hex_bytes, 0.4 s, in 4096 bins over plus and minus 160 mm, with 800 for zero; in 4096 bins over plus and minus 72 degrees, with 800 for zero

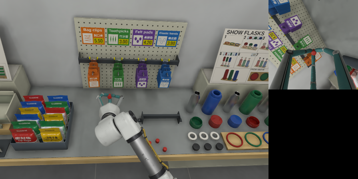R -52 719 641, -6 41 91, -85 46 -26, 12, tips 0 -10 198, 11 7 198, -12 7 199. Base. Camera 925, 6 72 70, 100 -9 0

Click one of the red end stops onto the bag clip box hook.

73A88B81E83C7787FEE06800800800800800800800800800800800800
